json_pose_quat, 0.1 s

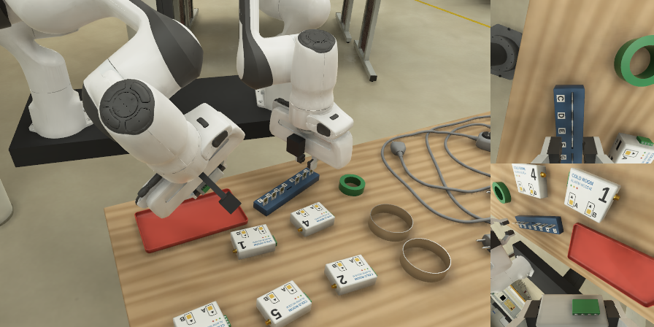R 673 2 147, -45 38 -81, 30 -78 -54, 55. L 560 242 70, -3 5 -100, 86 51 0, 20. Camera 1254 -74 610, -78 20 -59, 23 97 1
{"right": {"position": [0.673, 0.002, 0.147], "rotation": [0.250, -0.926, -0.214, 0.186], "gripper": 0.055}, "left": {"position": [0.560, 0.242, 0.070], "rotation": [0.023, -0.497, -0.867, -0.013], "gripper": 0.020}}

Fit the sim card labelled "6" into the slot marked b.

{"right": {"position": [0.674, 0.001, 0.147], "rotation": [0.250, -0.926, -0.215, 0.186], "gripper": 0.045}, "left": {"position": [0.560, 0.242, 0.061]}}
